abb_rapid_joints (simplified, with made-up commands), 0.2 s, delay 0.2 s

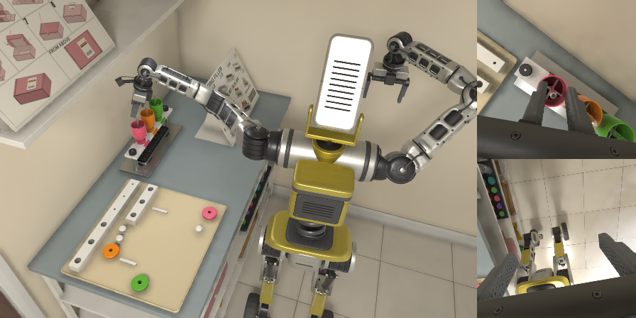R joints 144 40 -112 101 -48 98 -124, 366 -171 415, 0 0 -100, 0 -100 0, 110. L joints 79 36 65 69 -73 -94 9, 235 749 266, -12 36 -93, 95 31 0, 26. Torso joints 425. Base. Camera -911 76 1250, 70 15 -70, 23 -97 2
T_ROB_R: MoveAbsJ [144.3,39.7,-111.6,101.1,-47.9,98.2,-123.6], v10, fine, tool0;
T_ROB_R: g_MoveTo 110.0;
T_ROB_L: MoveAbsJ [79.0,35.9,65.0,69.0,-72.6,-93.6,9.3], v10, fine, tool0;
T_ROB_L: g_MoveTo 25.7;
Set_torso [424.7];
Set_base [0.0,0.0,0.0];

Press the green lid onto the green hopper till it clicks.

T_ROB_L: MoveAbsJ [80.3,36.4,63.6,68.5,-73.0,-94.5,9.1], v30, fine, tool0;
